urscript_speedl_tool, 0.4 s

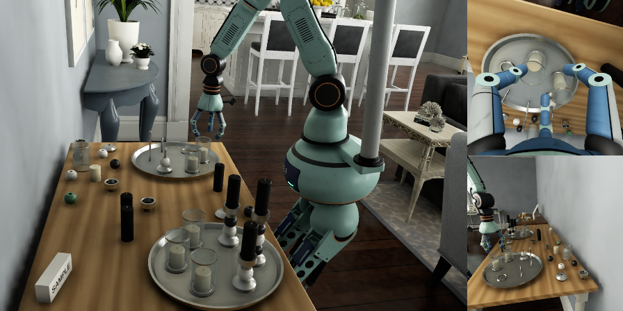R -46 518 1421, -1 100 0, -9 0 -100, 66, tips 0 -41 147, 35 20 147, -36 21 147. Base. Camera 650, 4 39 92, 100 -9 0

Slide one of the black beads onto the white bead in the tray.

speedl(in_tool([0.153, 0.170, -0.045, -0.01, 0.01, -0.29]), a=5)
rq_move(165)
set_thumb([0.000, 0.008, -0.001])
set_index([-0.009, -0.004, -0.001])
set_middle([0.009, -0.006, -0.002])
set_base([0.000, 0.000, 0.000])
